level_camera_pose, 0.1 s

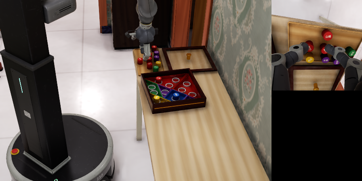R 44 1041 1704, -3 99 14, -22 -14 97, 36, tips 0 -31 176, 30 124 157, 0 29 178, -30 123 159. Base. Camera 1814, 0 60 80, 100 0 0
R511760676497599514478486597036t500500500i500500500m500500500r500500500 B500500500

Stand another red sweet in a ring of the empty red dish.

R507762684497599514479485597036m500499500r500503497
